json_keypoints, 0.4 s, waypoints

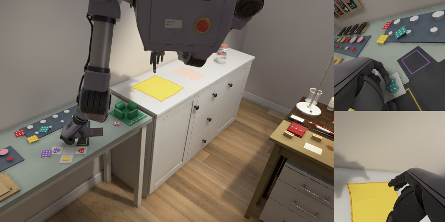R 623 -14 195, 0 0 -100, 100 0 0, 96, tips 15 -12 123, 26 105 124, 5 106 125, -16 106 122, -40 102 103. L 152 397 11, 4 -18 -98, 9 -98 18, 21, tips 15 -21 108, 23 -71 110, 5 -44 70, -11 -40 63, -27 -38 57. Base. Camera -855 189 872, 82 -17 -55, -14 -98 10
{"right": {"points": [622.6, -13.7, 315.3, 564.5, -13.7, 195.3, 680.5, -13.7, 195.2], "thumb": [15.0, -12.0, 123.1], "index": [25.9, 105.4, 124.4], "middle": [5.0, 106.3, 125.3], "ring": [-16.1, 106.2, 121.7], "little": [-39.7, 102.0, 103.2]}, "left": {"points": [147.3, 418.2, 129.0, 154.3, 376.3, 14.9, 150.6, 416.8, 7.3], "thumb": [15.3, -21.1, 108.1], "index": [23.1, -71.0, 109.6], "middle": [5.0, -44.0, 70.3], "ring": [-11.4, -40.5, 63.1], "little": [-27.1, -37.7, 56.8]}, "base": [0.0, 0.0, 0.000]}

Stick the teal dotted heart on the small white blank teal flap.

{"right": {"points": [623.0, -13.7, 315.5, 565.0, -13.7, 195.5, 681.0, -13.8, 195.5]}, "left": {"points": [145.5, 417.8, 127.4, 153.1, 368.8, 16.2, 149.5, 408.4, 6.1], "thumb": [15.3, -21.0, 108.1], "index": [22.8, -70.6, 109.6], "middle": [5.0, -43.6, 73.6], "ring": [-11.3, -39.9, 66.1], "little": [-27.3, -37.3, 58.9]}, "base": [0.0, -0.1, 0.000]}
